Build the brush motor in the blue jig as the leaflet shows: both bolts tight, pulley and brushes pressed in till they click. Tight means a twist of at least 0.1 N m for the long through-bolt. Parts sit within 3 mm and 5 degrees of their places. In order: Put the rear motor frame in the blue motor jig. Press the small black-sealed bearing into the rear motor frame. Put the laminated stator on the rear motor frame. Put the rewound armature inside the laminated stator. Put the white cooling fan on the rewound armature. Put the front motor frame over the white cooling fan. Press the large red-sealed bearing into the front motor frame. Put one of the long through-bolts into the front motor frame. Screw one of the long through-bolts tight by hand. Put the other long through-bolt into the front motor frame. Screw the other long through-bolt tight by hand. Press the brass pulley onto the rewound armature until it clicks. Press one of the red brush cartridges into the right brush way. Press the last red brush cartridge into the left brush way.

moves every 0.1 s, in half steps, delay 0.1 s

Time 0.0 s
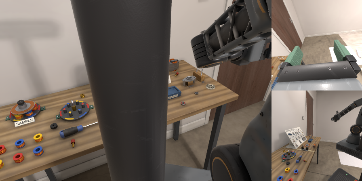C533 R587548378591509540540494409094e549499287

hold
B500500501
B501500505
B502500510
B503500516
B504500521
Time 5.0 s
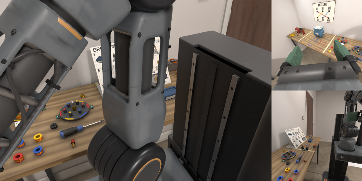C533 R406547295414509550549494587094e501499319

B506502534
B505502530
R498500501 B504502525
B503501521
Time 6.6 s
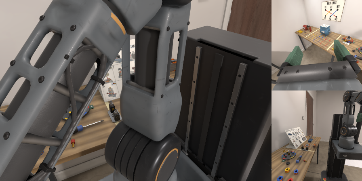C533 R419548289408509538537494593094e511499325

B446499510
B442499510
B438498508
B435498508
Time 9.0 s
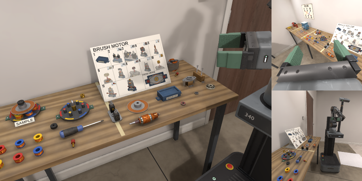C533 R553547371407509535535494593094e643499409

B485500499
B492500500
B499500496
B506500483
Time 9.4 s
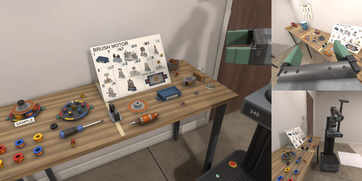C533 R558547375407509536535494593094e649499413

B511499466
R498500501 B515499453
B516499452
B513499463
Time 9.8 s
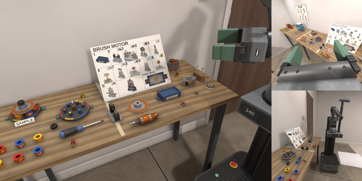C533 R552548382411509544544494590094e646499412

B507500481
hold
R502498499
R499500498
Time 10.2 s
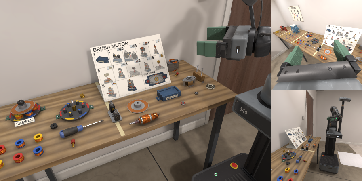C533 R547547388414509551550494586094e643499410

hold
hold
B500500500
R500504500
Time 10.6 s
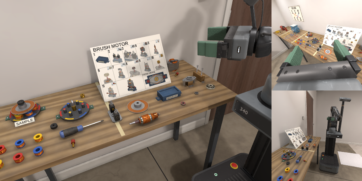C533 R547547387414509551550494586094e643499410

R500516500e500516500
R500532500e501534502
R500544500e500544500
R500552500e496542495
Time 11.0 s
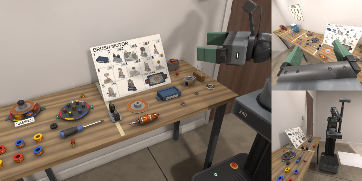C533 R547552387414509550550494586094e642502410

R500552500e494542496
R500544500e499542498
R500540500e500542500
R500540500e501542502
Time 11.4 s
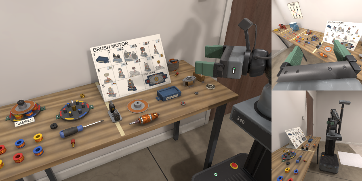C533 R547563387414509551550494586094e642511409

R498542501e500542500
R500542500e500542500
R500542500e500542500
R500540500e501542502
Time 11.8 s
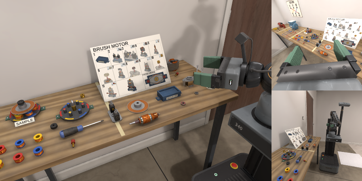C533 R547572387414509551550494586094e642520409

R500534500e503542503
R500524500e507540508
R500512500e506524504
hold
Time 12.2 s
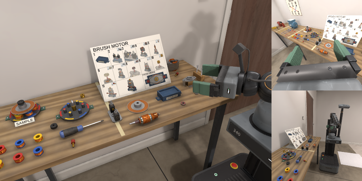C533 R547578387414509551550494586094e642529410

hold
hold
hold
R490508506499502498460
R475518512497506497460
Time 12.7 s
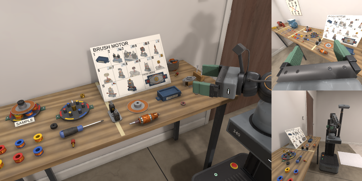C533 R547578387414509551550494586094e643529410

R455532521494510496460
R439544530491514495500
R425556537489518494465
R415562541488520492500
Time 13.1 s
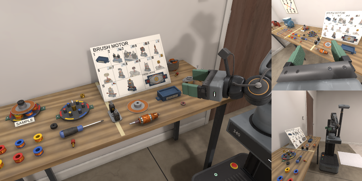C533 R538584392418514556556495583076e635529403

R412564543487522490500
R410564544485522491500
R409564542486520493500
R411564541488520492500
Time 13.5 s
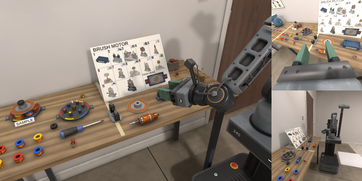C533 R519597400429524566568499573050e614531393

R412564543488522492500
R412566543485522491500
R411566541485520491500
R411564541488520492500
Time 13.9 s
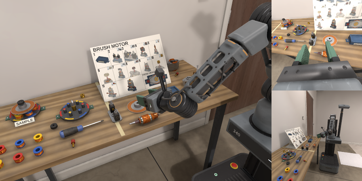C533 R500611409442535574579501562050e592541390

R411564541488520492500
R413564540488520492500
R421556535488518492500
R432548530489516494500
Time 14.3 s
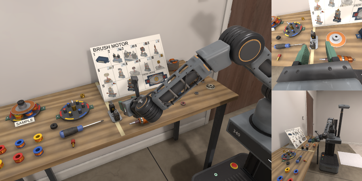C533 R481624418456545578587500549050e573557392

R448534521492512497500
R467522514495508498500
R485510506
hold
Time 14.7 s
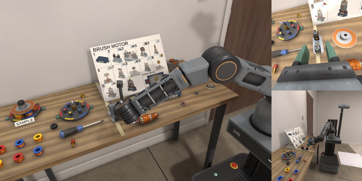C533 R470632423466551579592500540050e563572393

R499500498
hold
R498502501
R498510505500498500500
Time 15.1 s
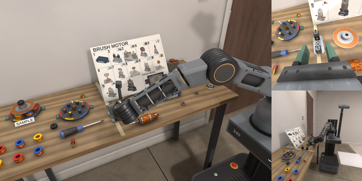C533 R469633423466552579592500540050e563573394

R496524510
R493536514500496500500
R492542516
R493538516
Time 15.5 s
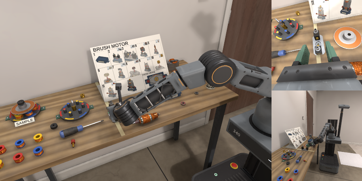C533 R468637425464552578591500542050e562575394

R495530513
R497520508
R500516504
R498508501
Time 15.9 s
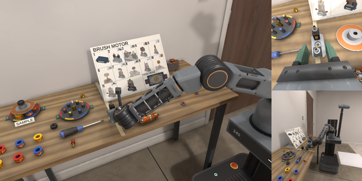C533 R467644428464552578591500542050e560580396

hold
hold
R500500500500500500460
R500500500500500500460
R500500500500500500460
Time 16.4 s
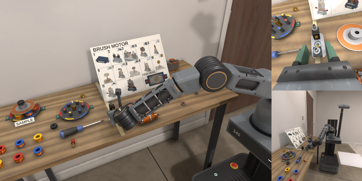C533 R467645428464551578591500542050e560581396

hold
R500500500500500500460
R500500500500500500467
hold
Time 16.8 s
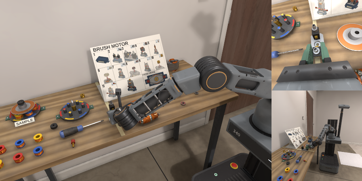C533 R467645428464551578591500542024e560581396

hold
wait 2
R503484501500502500500
R505468502497504503500
R514454507487516512500
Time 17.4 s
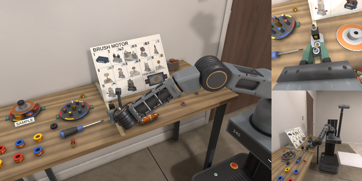C533 R467643428465552578591500541024e560580396

R525454514477526518500
R533456517470534521500
R536460520467540524500
R536462520467542524500
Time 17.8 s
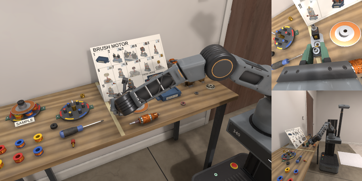C533 R473634431472562574596519521024e563571398

R535464518467542524500
R535462518468542526500
R535466518469542524500
R536468520470542521500
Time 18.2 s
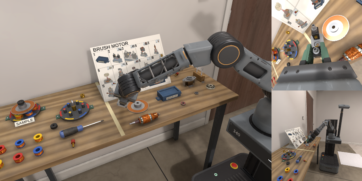C533 R480627435481575563591537484024e569562402

R539470521470544521500
R541470520470546521500
R541474522471546518500
R541478522470546517500
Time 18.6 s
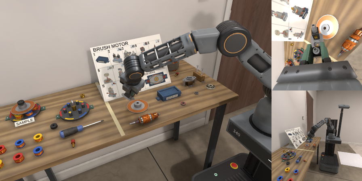C533 R489621439487586550574542447024e575555407

R543480521472546516500
R543482521472548516500
R543484521471548514500
R542488524470548512500
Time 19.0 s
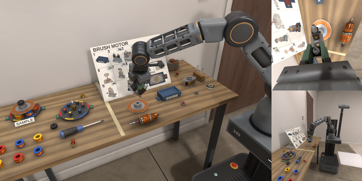C533 R498617444491594533545534418024e581549411

R544490523472550511500
R543494521473550509500
R543494521473550509500
R541496522471550508500
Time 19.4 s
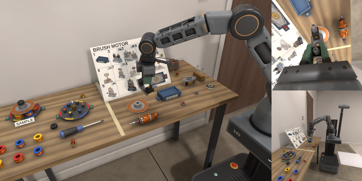C533 R507615449492598516510517402024e588545416

R541498522471550508500
R541500522472550505500
R541498522474550504500
R540498523474550504500
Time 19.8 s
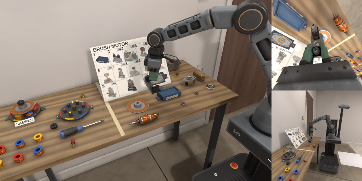C533 R516615454490599498473495404024e593542420

R539498521472550505500
R539500521471550503500
R539502521470550501500
R537504522472550501500
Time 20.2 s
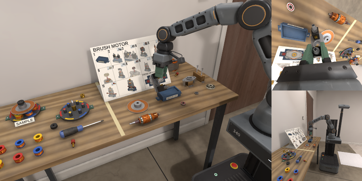C533 R524615458483597482440475424024e599540424

R535506522472550501500
R534508520470550501500
R534508520470550501500
R534510520470548500500
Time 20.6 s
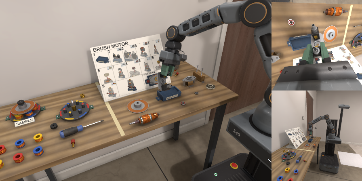C533 R531617463473591469418461458024e603539427

R534510519470548500500
R532512519467548498500
R532512519467548498500
R530516520467546498500
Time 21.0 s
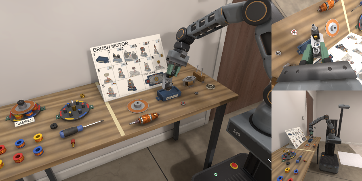C533 R538620467460583460410456499024e607539431

R529518518467546498500
R527518519465546499500
R527518519465546499500
R527520519464546497500
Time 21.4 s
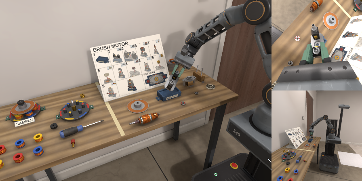C533 R545624472446572456417462540024e610540435

R527520519464546497500
R525522520463544500500
R525522520463544500500
R525522518463542500500
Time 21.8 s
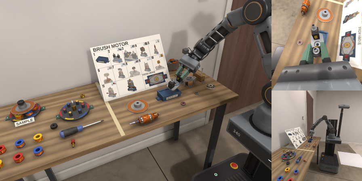C533 R550628476433561459436479573024e613542440

R524520516465540499500
R519516514474530500500
R513510510483520501500
R506504504492510501500
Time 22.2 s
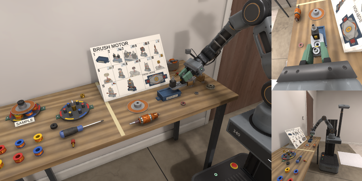C533 R555632480423553465457497590024e615544445

hold
R500498500500500500500
hold
R498500501
R490502496
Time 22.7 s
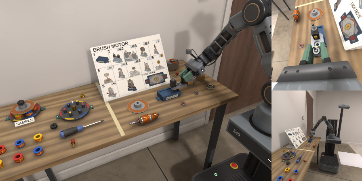C533 R555633480422552466460500592024e616544445

R479502491498500501500
R465504488
R455506486
R455508484
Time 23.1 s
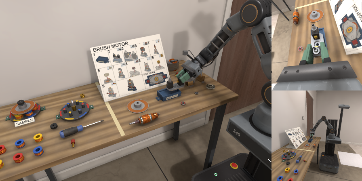C533 R549634478422552465460500591024e613545445

R462508485
R475510491
R488510496
R496506500
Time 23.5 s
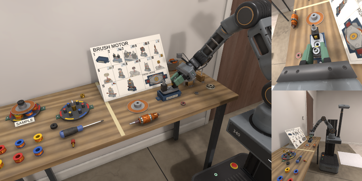C533 R542636475422551465460500591024e609546445

hold
hold
hold
R502506499500502500500
R502512499
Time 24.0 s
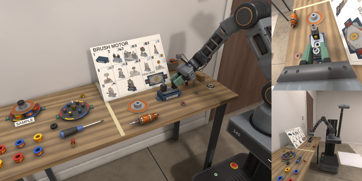C533 R542637476422551465460500592024e608547446

R502514499
R502510499
R503506501
hold
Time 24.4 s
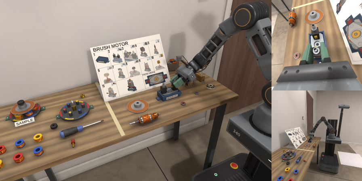C533 R542639475421551466460500592024e608548447

hold
R500502500499500498512
hold
hold
hold
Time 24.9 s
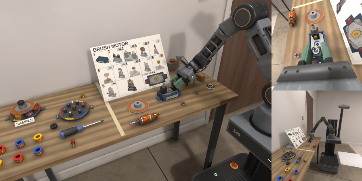C533 R542640475421552466460500592034e608548447

hold
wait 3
R506486504
R513470505
R522456506501500497500
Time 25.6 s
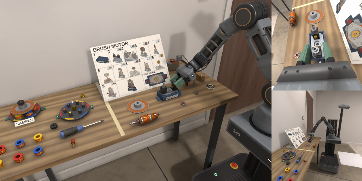C533 R543638476422552466460501592036e608548447

R529454508504500494504
R538466504511496480500
R549484499517492467500
R556500494522492459500
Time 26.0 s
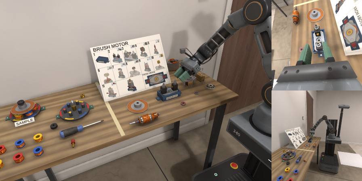C533 R550630477428561468459499591036e613542441

R558512494524492453500
R557520492525490451500
R556526494525490451500
R554530495525490451500
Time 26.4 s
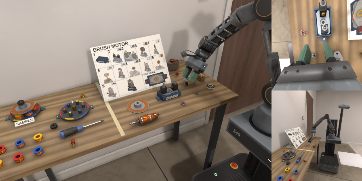C533 R562633476454586477453498588040e617536432

R550534497526490453500
R544538497525490455500
R536536498524490458500
R523530499517494467500
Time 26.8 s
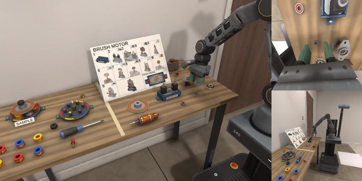C533 R572640475486599492447499585040e616535427

R513520501512496478500
R507510501
hold
hold
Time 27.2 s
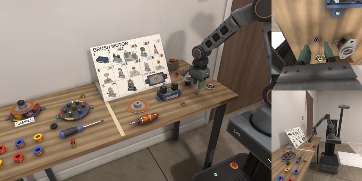C533 R575643475500600500445500583040e613536427

R501510497
R500524496
R499534498502500499500
R499540498
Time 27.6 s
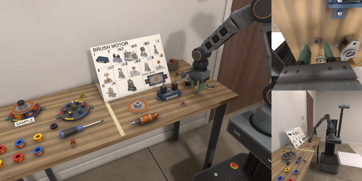C533 R575647475500600500445500583040e612536428

R499534498
R500526500
R500518500
R500514500
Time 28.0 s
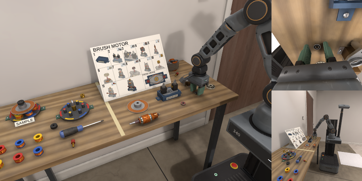C533 R575654475500600500445500583040e609539432

hold
hold
R500500500500500500460
hold
hold
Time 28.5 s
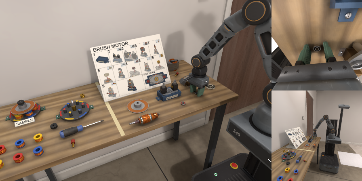C533 R575655475500600500445500583040e608539433

hold
hold
hold
hold
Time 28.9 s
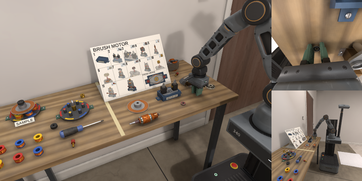C533 R575655475500600500445500583020e608540433

hold
R498484501
R496464500
R487440499500504500500
R474422500499506498500
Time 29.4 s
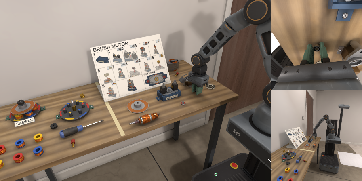C533 R575651475500600500445500583020e610538431

R459408500499510498500
R450404499500510500500
R443416498500510500500
R436438498500508500500
